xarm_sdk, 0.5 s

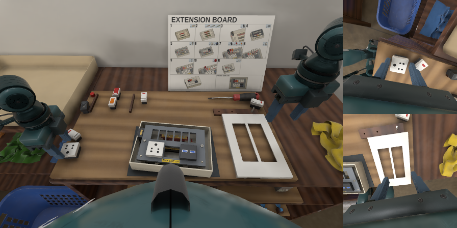R 399 -300 162, 0 -1 -100, 9 -100 1, 60. L 365 323 64, -1 0 -100, 100 7 -1, 51. Base. Head 0 49. Camera 108 0 504, 66 0 -75, 0 -100 0
right.set_servo_cartesian([398.9, -300.3, 162.1, 179.6, 0.2, 5.0])
right.set_gripper_position(463)
left.set_servo_cartesian([365.5, 323.1, 63.7, -179.3, 0.2, 94.2])
left.set_gripper_position(392)
base.move(0.0, 0.0, 0.0)
head.move(-0.2, 48.8)

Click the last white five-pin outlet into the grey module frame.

right.set_servo_cartesian([398.9, -300.3, 162.1, 179.5, 0.2, 4.9])
left.set_servo_cartesian([365.5, 323.5, 50.1, -179.8, 0.2, 94.2])
base.move(0.0, -0.1, 0.0)
head.move(-0.3, 48.7)
